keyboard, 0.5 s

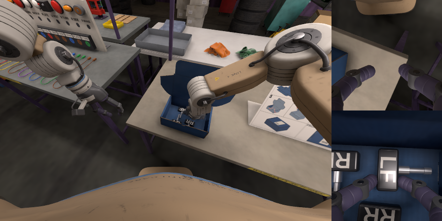R 154 529 330, 14 91 38, 94 -1 -34, 23, tips 0 -19 146, 0 21 146. L -208 373 245, 24 97 0, -97 24 1, 30, tips 0 23 146, 0 -23 147. Base. Head 0 55. Camera 550, 0 82 57, 100 0 0

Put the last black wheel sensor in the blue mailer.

R> f1 w1 z15 thumb 0 -12 1 index 0 11 1
